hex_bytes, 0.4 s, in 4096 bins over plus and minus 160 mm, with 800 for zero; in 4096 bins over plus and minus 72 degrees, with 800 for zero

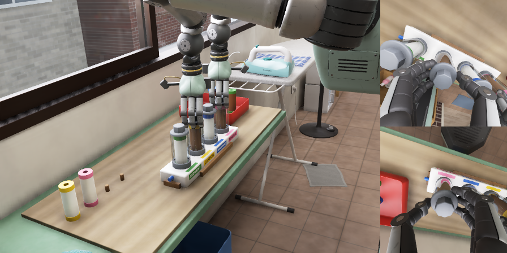R 79 442 1234, 0 100 -1, -16 -1 -99, 48, tips 0 -32 144, 23 24 145, 0 34 147, -23 25 146. L -11 440 1078, 0 100 0, 15 0 99, 48, tips 0 32 144, 23 -24 146, 0 -34 147, -23 -24 146. Base. Camera 1424, -2 39 92, 100 6 0

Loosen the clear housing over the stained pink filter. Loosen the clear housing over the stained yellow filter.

7F58037FB80080D2CFBD58008008008008008008008008008008008008147F27FB8018002DCBD5800800800800800800800800800800800800800800800
